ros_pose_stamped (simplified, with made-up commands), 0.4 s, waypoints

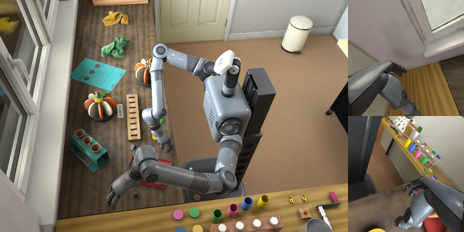R 377 12 41, 0 2 -100, -49 87 2, 69, tips 17 4 123, 27 89 125, 6 90 124, -13 40 67. L 603 452 426, 0 0 -100, -91 -42 0, 96, tips 17 13 122, 29 -106 123, 6 -107 125, -18 -107 121. Base. Camera 519 968 1541, -12 -61 -78, -99 16 3
right_pose: {position: {x: 0.3767, y: 0.0120, z: 0.0410}, orientation: {x: -0.254, y: 0.967, z: 0.009, w: 0.000}}
right_gripper: {position: 0.0693}
right_thumb: {thumb_x: 0.0167, thumb_y: 0.0038, thumb_z: 0.1234}
right_index: {index_x: 0.0275, index_y: 0.0894, index_z: 0.1246}
right_middle: {middle_x: 0.0056, middle_y: 0.0897, middle_z: 0.1244}
right_ring: {ring_x: -0.0131, ring_y: 0.0401, ring_z: 0.0666}
left_pose: {position: {x: 0.6030, y: 0.4521, z: 0.4255}, orientation: {x: -0.842, y: 0.539, z: -0.001, w: 0.001}}
left_gripper: {position: 0.0960}
left_thumb: {thumb_x: 0.0169, thumb_y: 0.0126, thumb_z: 0.1220}
left_index: {index_x: 0.0291, index_y: -0.1060, index_z: 0.1235}
left_middle: {middle_x: 0.0056, middle_y: -0.1069, middle_z: 0.1246}
left_ring: {ring_x: -0.0180, ring_y: -0.1070, ring_z: 0.1210}
base: {forward: 0.0000, left: 0.0000, turn_left: 0.000}

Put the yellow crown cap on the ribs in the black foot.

right_pose: {position: {x: 0.3803, y: 0.0054, z: 0.0332}, orientation: {x: -0.254, y: 0.967, z: 0.009, w: 0.000}}
right_gripper: {position: 0.0696}
right_thumb: {thumb_x: 0.0168, thumb_y: 0.0031, thumb_z: 0.1233}
right_index: {index_x: 0.0272, index_y: 0.0897, index_z: 0.1246}
right_ring: {ring_x: -0.0133, ring_y: 0.0401, ring_z: 0.0661}
left_pose: {position: {x: 0.6029, y: 0.4522, z: 0.4256}, orientation: {x: -0.842, y: 0.539, z: -0.002, w: 0.002}}
